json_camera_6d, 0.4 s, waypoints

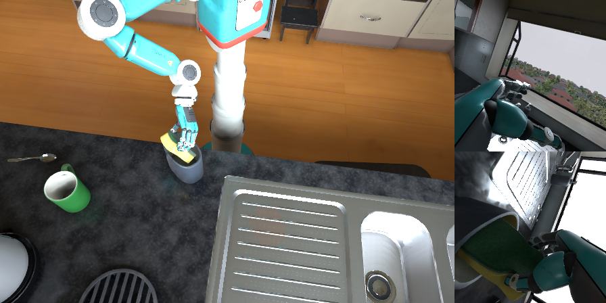R -119 -24 759, -55 73 40, 67 67 -30, 41, tips 11 4 83, 14 55 83, 2 55 82, -9 53 81, -18 52 72. L 300 -367 565, -66 69 -29, -72 -47 51, 63, tips 10 8 81, 14 -69 82, 3 -70 83, -8 -70 80, -19 -69 68. Camera 797, 2 -49 -87
{"right": {"position": [-0.119, -0.024, 0.759], "rotation": [0.493, -0.102, 0.864, 0.673, 0.674, -0.304], "gripper": 0.041, "thumb": [0.011, 0.004, 0.083], "index": [0.014, 0.055, 0.083], "middle": [0.002, 0.055, 0.082], "ring": [-0.009, 0.053, 0.081], "little": [-0.018, 0.052, 0.072]}, "left": {"position": [0.300, -0.367, 0.565], "rotation": [-0.219, -0.545, -0.809, -0.719, -0.471, 0.511], "gripper": 0.063, "thumb": [0.010, 0.008, 0.081], "index": [0.014, -0.069, 0.082], "middle": [0.003, -0.070, 0.083], "ring": [-0.008, -0.070, 0.080], "little": [-0.019, -0.069, 0.068]}}

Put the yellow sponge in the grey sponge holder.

{"right": {"position": [-0.118, -0.005, 0.801], "rotation": [0.496, -0.102, 0.862, 0.673, 0.673, -0.307], "gripper": 0.026, "thumb": [0.010, 0.013, 0.082], "index": [0.014, 0.050, 0.083], "middle": [0.002, 0.054, 0.082], "ring": [-0.009, 0.050, 0.081], "little": [-0.018, 0.053, 0.072]}, "left": {"position": [0.300, -0.367, 0.565], "rotation": [-0.219, -0.546, -0.809, -0.719, -0.470, 0.512], "gripper": 0.063, "thumb": [0.010, 0.008, 0.081], "index": [0.014, -0.069, 0.082], "middle": [0.003, -0.070, 0.083], "ring": [-0.008, -0.070, 0.080], "little": [-0.019, -0.069, 0.068]}}
